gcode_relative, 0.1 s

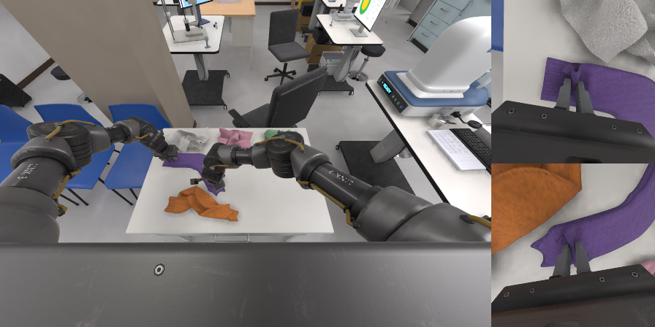R 474 151 823, 26 16 -95, 81 51 31, 11. L 616 389 820, 21 0 -98, 0 -100 0, 11. Base. Camera 119 0 1554, 53 0 -85, 0 -100 0

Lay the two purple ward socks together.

T1 G91 G1 X-1.0 Y-0.1 Z0.1 A0.0 B0.0 C0.0 S16.1
T2 G91 G1 X0.1 Y1.2 Z-0.4 A0.0 B0.0 C0.0 S16.3
